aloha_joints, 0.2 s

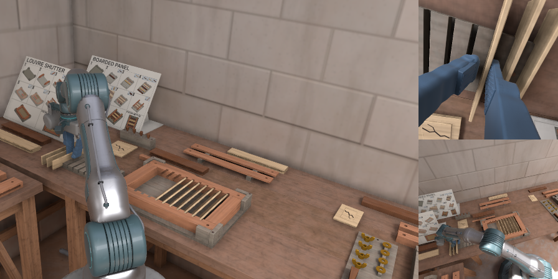R joints -37 43 71 0 65 56, 569 400 34, 1 0 -100, 33 94 0, 14. Torso joints 27. Base. Camera -662 -289 761, 90 13 -42, 18 -98 10
[-0.640, 0.757, 1.231, -0.004, 1.143, 0.983, 0.16, 0.027, 0.000, 0.000, 0.000]

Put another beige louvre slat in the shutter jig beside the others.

[-0.640, 0.758, 1.228, -0.004, 1.146, 0.983, 0.00, 0.027, 0.000, 0.000, 0.000]
